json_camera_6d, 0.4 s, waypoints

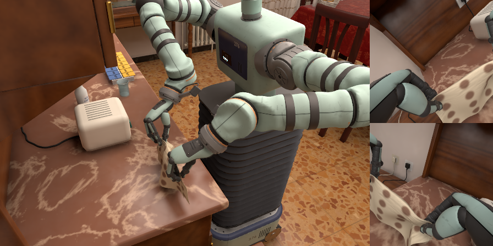R -66 51 761, 15 97 18, -91 21 -37, 0, tips 13 30 105, 15 42 105, 3 38 105. L -15 118 632, -16 74 65, 93 -11 35, 0, tips 13 -30 105, 18 -42 105, 4 -42 105. Camera 584, 0 -80 -60
{"right": {"position": [-0.066, 0.051, 0.761], "rotation": [0.397, 0.109, -0.911, -0.905, 0.211, -0.369], "gripper": 0.000, "thumb": [0.013, 0.030, 0.105], "index": [0.015, 0.042, 0.105], "middle": [0.003, 0.038, 0.105]}, "left": {"position": [-0.015, 0.118, 0.632], "rotation": [-0.334, -0.659, 0.674, 0.929, -0.110, 0.353], "gripper": 0.000, "thumb": [0.013, -0.030, 0.105], "index": [0.018, -0.042, 0.105], "middle": [0.004, -0.042, 0.105]}}

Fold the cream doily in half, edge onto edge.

{"right": {"position": [-0.069, 0.018, 0.760], "rotation": [0.444, 0.318, -0.838, -0.896, 0.150, -0.418], "gripper": 0.000, "thumb": [0.014, 0.047, 0.099], "index": [0.016, 0.031, 0.101], "middle": [0.004, 0.034, 0.103]}, "left": {"position": [-0.007, 0.102, 0.645], "rotation": [-0.379, -0.648, 0.661, 0.906, -0.113, 0.408], "gripper": 0.000, "thumb": [0.014, -0.045, 0.100], "index": [0.016, -0.033, 0.102], "middle": [0.004, -0.038, 0.103]}}
